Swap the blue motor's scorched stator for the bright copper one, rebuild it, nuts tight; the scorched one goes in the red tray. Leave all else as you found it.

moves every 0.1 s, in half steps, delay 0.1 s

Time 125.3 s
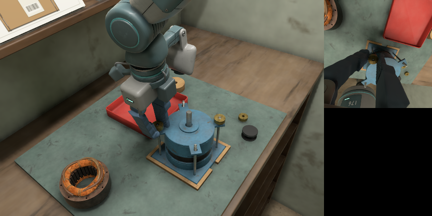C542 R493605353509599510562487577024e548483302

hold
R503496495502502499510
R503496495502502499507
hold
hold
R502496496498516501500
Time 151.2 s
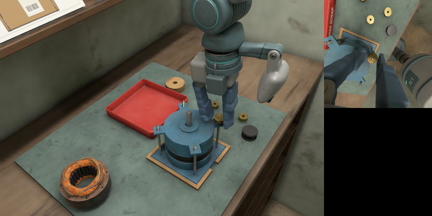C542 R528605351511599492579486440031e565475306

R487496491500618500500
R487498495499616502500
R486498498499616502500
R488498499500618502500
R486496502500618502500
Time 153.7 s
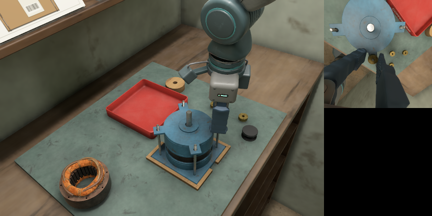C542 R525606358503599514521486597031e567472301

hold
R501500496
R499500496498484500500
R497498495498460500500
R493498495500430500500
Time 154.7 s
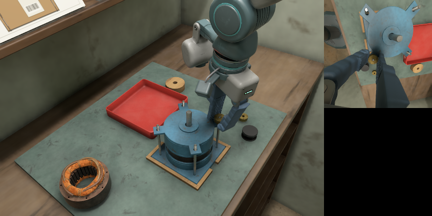C542 R522606357492599511443486581024e569471301

R496498484501386499500
R498498482500382500500
R500498483500380500500
R503498483500380500500
R505498482500382500500
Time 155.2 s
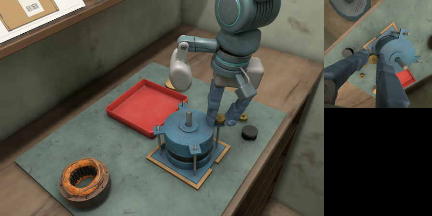C542 R521606354487599499401487494024e570472304

R509500484500382500500
R510500485501380498500
R513500487501380498500
R512500490499380498500
R514500493499380498500
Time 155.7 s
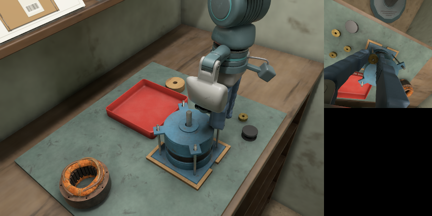C542 R523605351494599488456487411024e568474306

R513500494499380498500
R514500497500380500500
R512500500500380500500
R512500502501380498500
R509500504501380498500
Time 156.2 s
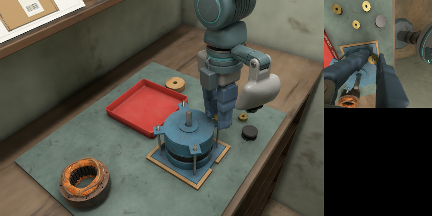C542 R527605351507599489555486417024e566475307

R507500504500380497500
R504500507499380498500
R502500506499380498500
R499498506500380498500
R498498506500380498500
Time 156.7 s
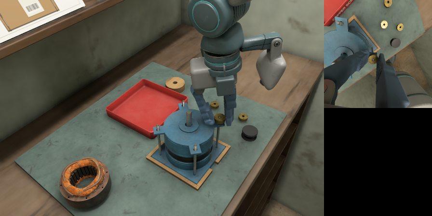C542 R528605354513599501599487506023e565474304

R497498503501398498500
R498498499501440498500
hold
hold
R503498494501500499510
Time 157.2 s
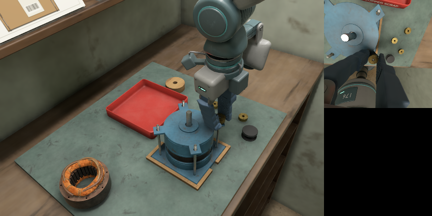C542 R527605356510599509573487567023e566473302

R503498494501500499507
hold
hold
R498498496500502500500
R503498494500526500500
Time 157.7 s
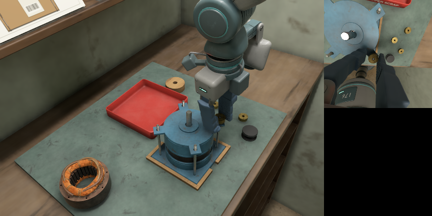C542 R527605356510599509573486567031e566473302

R505496491500558500500
R507496488500588500500
R505496484502608501500
R503498484502616501500
R502498482500618502500
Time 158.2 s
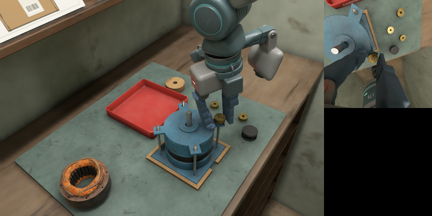C542 R528605354514599503597486520031e565474303

R498498484498618502500
R495498485498618500500
R492498486500618500500
R489498488500616500500
R488496489500616503500
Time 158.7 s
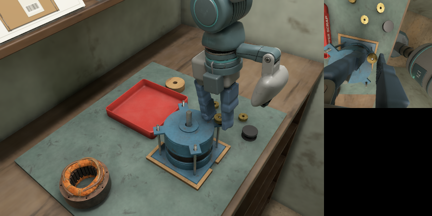C542 R527605351510599490566486426031e565475306

R488496493499618502500
R486496498499618502500
R486498500500618500500
R486498503500616502500
R487498506501616502500
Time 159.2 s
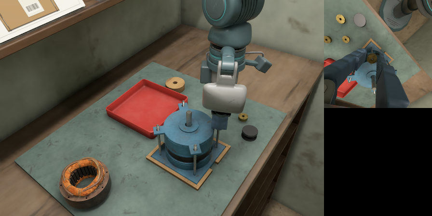C542 R523605350496599487471486405031e568474306

R491498508501618502500
R492496509500618500500
R496496512499618502500
R499498513501618503500
R503498513501618502500
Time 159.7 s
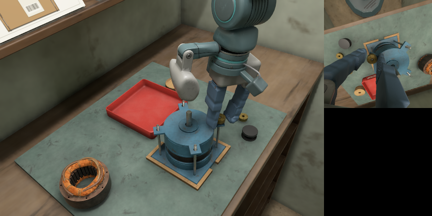C542 R521605353487599496404487477031e570472304

R504496512500616500500
R506496511500614500500
R509496511501614502500
R513498508501614502500
R516498504500614500500
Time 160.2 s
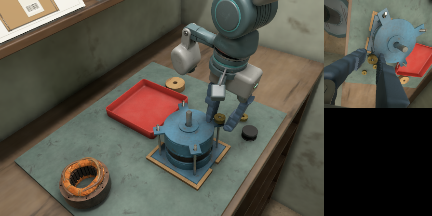C542 R522605356490599509430487570031e569471302

R514498500500614500500
R514500497500616500500
R513500494500588500500
R510500494500544500500
hold
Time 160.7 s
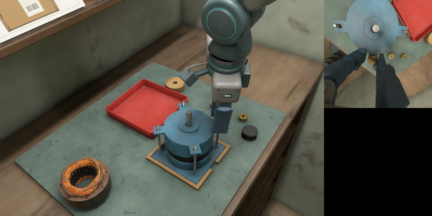C542 R525606358502599514516486598031e567472301

hold
R503498495500500498469
hold
hold
hold
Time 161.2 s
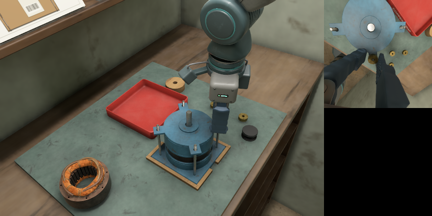C542 R525606357503599514521486597026e567472301

R501498496
R499498496500486500500
R497498495500462500500
R495496495500432500500
R491496493500408500500
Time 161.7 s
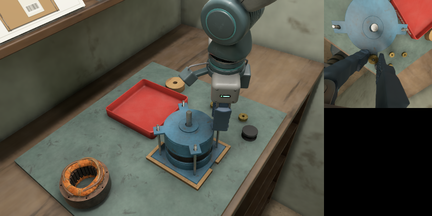C542 R525606357502599514510486599023e567472301

R490496492500394500500
R490496490500388500500
R492496488501388498500
R493496486501388498500
R496496484500386500500
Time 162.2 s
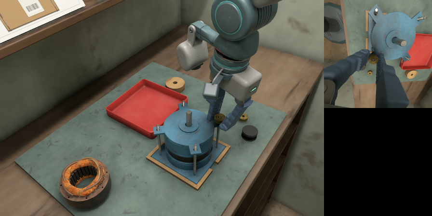C542 R522606356491599509430487570023e569471302

R498496482500382500500
R501498482500380500500
R503498481500380500500
R506498482500380500500
R508498483500380500500
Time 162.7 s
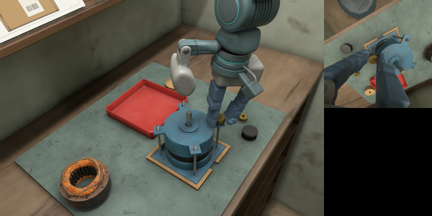C542 R521606353487599497404487476023e570472304

R511498485500380500500
R513498487498380499500
R514498488499380498500
R516498491499380498500
R515498493500380500500
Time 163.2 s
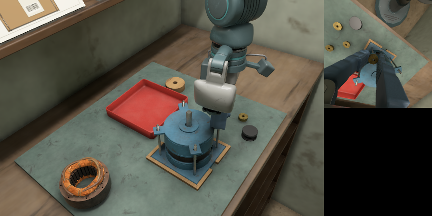C542 R524605351496599487472486405023e568474307

R516498497500380500500
R514498500500378498500
R512498502501378498500
R511498505500380500500
R509498505500380500500
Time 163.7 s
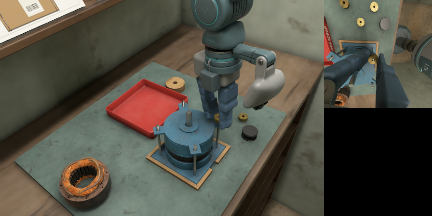C542 R527605352510599490569486429023e565475306

R507498507501378497500
R503498507501378497500
R501498508500380498500
R498498506500380498500
R497498505500392498500
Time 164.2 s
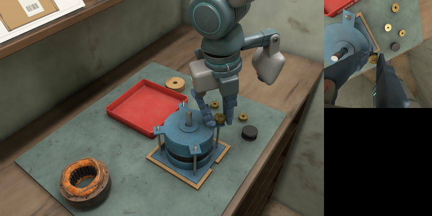C542 R528605355513599504596486524023e565474304

R497498501501434498500
hold
hold
R503498494501498499510
R503498494501500499508
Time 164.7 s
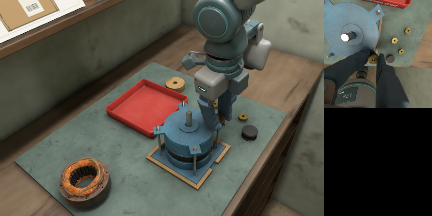C542 R527605356510599509573487567023e566473302

hold
hold
hold
R503496494500522500500
R505496491500552500500
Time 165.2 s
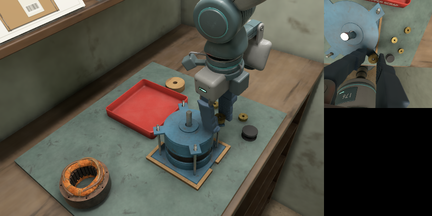C542 R527605356510599510573486567031e566473302

R507496488500584500500
R507496485499604502500
R505496485499616502500
R502498482500618500500
R496498482500618500500
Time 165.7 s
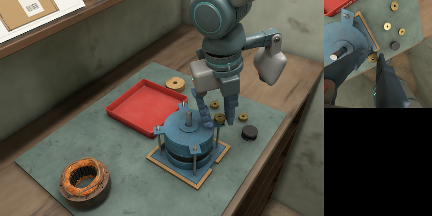C542 R529605354514599500599486502031e565474304

R494498483500618500500
R494496485498618501500
R491498487500618503500
R487498491500616503500
R485498493500616500500
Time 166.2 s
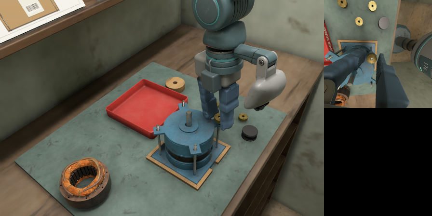C542 R527605350508599488551486415031e566475306

R486496497500618500500
R486498500500618502500
R488496503500618502500
R489496505501616502500
R490496507501616502500
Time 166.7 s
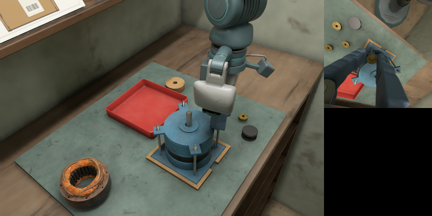C542 R523605350494599488453486413031e568474306

R492498509501618502500
R494498513499618502500
R497498514499618502500
R500496515501618502500
R504496510502618500500
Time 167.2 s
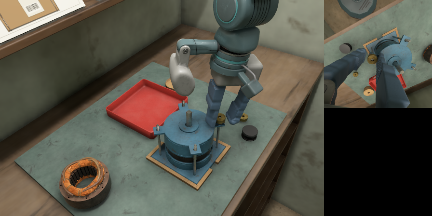C542 R521605354487599499401487495031e570472304

R508496509500616500500
R510498509500614500500
R513498508501612502500
R514498506501612501500
R516498501500614500500
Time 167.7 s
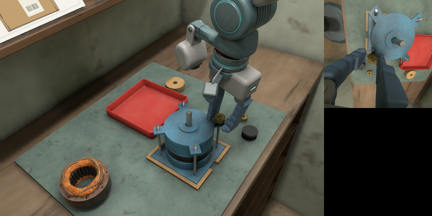C542 R522605357492599511443487581031e569471301

R516500498500616500500
R513500495500592500500
R510500494500550500500
R505498493
hold
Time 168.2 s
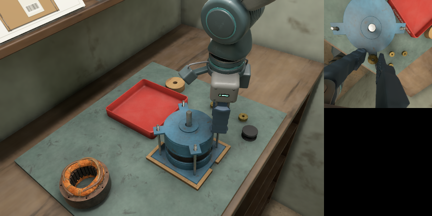C542 R525605358503599514520486597031e567472301

hold
R501498494500498500469
hold
hold
hold
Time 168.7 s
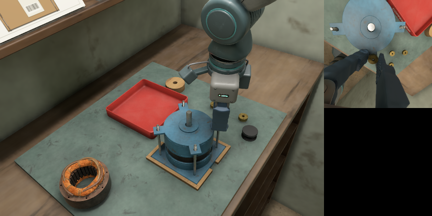C542 R525605357503599514521486597024e567472301

hold
hold
R501498496500488500500
R497496495500466498500
R495496495500436498500
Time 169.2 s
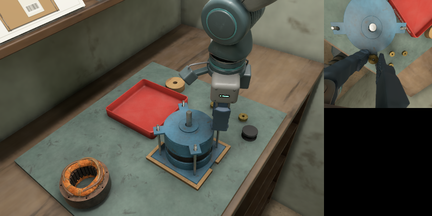C542 R525605357502599514516486598024e567472301

R491496493500408500500
R490496490500392500500
R490496488500388500500
R492496486500388500500
R492496486500388500500
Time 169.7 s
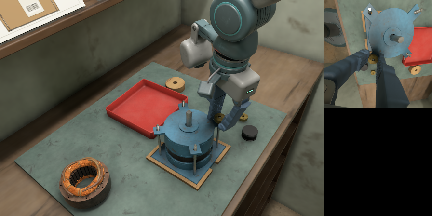C542 R522605357492599511439487578024e569471301

R494496483500386500500
R497496482500382500500
R500496480500380500500
R502496481500380500500
R506496482500380500500
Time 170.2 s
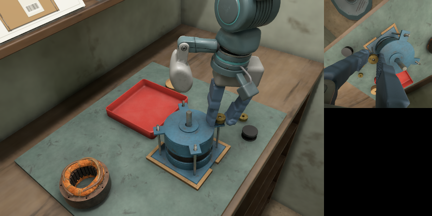C542 R521605353487599499401487489024e570472303

R508496481500378500500
R512496483500378500500
R512496487498380499500
R513496488499380499500
R516496491500380500500
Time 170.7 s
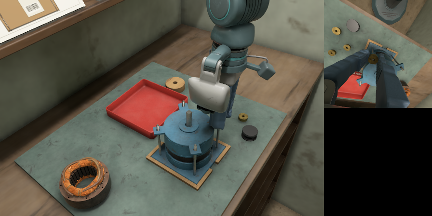C542 R523605351495599488460487409023e569474306

R515496493500378500500
R516496496500378498500
R514496500498380498500
R512496502498380499500
R511496504498380499500
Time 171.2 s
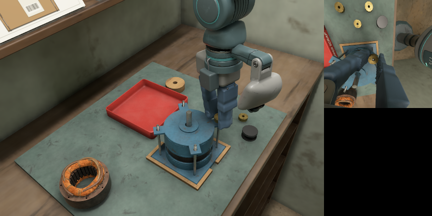C542 R527605351508599489559487420023e566475306

R509496505499378499500
R506496505500378497500
R503496507501378497500
R502496508500380498500
R498492506500378498500
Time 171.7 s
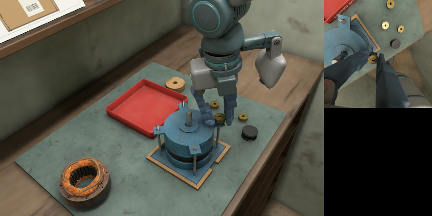C542 R528605354513599502598487512023e565474304

R497490505500388498500
R497490501501430498500
R500490497501472498500
hold
hold
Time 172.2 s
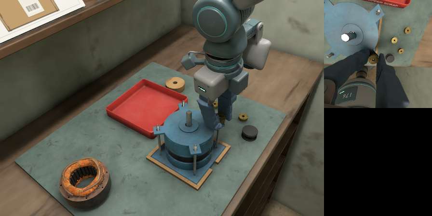C542 R527605356511599509573486567023e566473302

R503494494
R503496494
hold
hold
R503496494500500500510
R503496494500500500507
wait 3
R498498496
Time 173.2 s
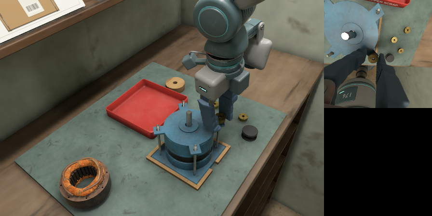C542 R528605356511599510573486567031e566473302

R500498494500516500500
R504498493500546500500
R507496488499576502500
R507496486499596502500
R505496485499608502500
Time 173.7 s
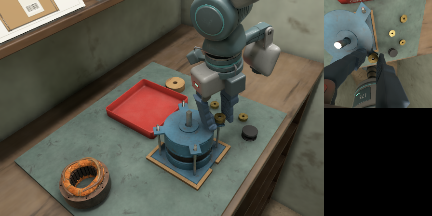C542 R528605355513599505592486536031e565473303

R502498484500610500500
R499498484500610500500
R496498482500610500500
R495498485500612500500
R492498486498612501500
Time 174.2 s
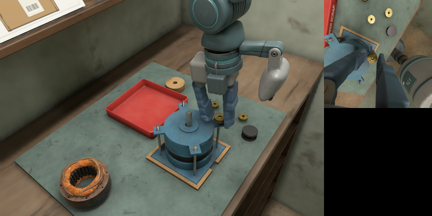C542 R528605351512599493582486444031e565475305

R489498491500610503500
R488498493500610503500
R488498494500610500500
R488498497500610500500
R490500499500586502500
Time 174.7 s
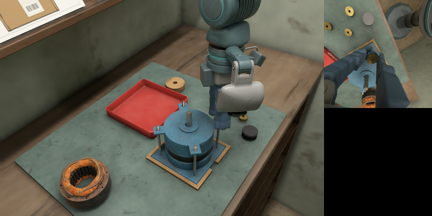C542 R525605350501599486499486401031e567474306

R496498500500546502500
hold
hold
hold
R501498497500500500469
hold
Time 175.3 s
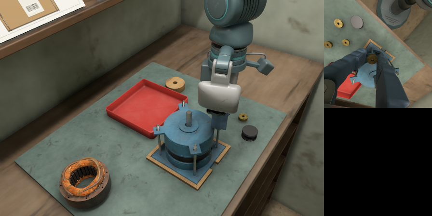C542 R524605350496599487470486406031e568474306

hold
hold
R503496495500486500500
R504496494500464500500
R507496496500436500500
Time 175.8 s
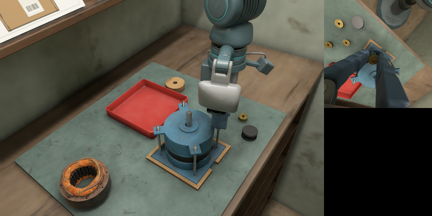C542 R524605350497599487472486405024e568474307

R511496496500408500500
R512496499500390500500
R512496501500384500500
R512496501500384500500
R512498504501384498500
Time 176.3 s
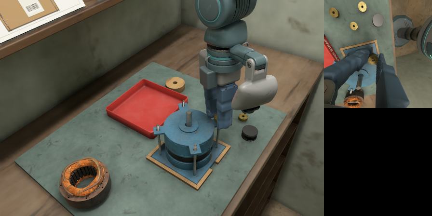C542 R526605351507599488547486413024e566475307

R508498506501384498500
R506496508502384499500
R504496507500386500500
R502496508500386500500
R499496508500384500500
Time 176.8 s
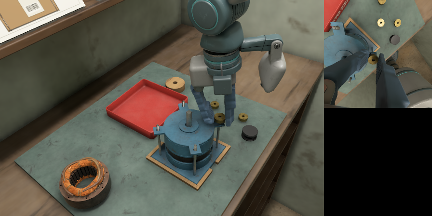C542 R528605354514599499599486492024e565474304

R497492508502384498500
R497490503503408499500
R498492499500450500500
hold
hold
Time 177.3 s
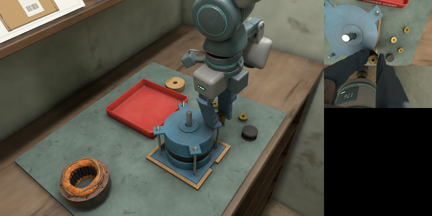C542 R527604356510599510574486566024e566473302

hold
R506482500500504500500
R515468508500512500500
R536464529500534500500
R557472556500558500500
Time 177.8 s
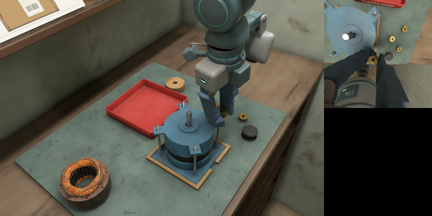C542 R529601357511599508577486563024e567472301

R573494576500578500500
R578516581501590498500
R573552571501594498500
R561580559502592498500
R552598550502590500500
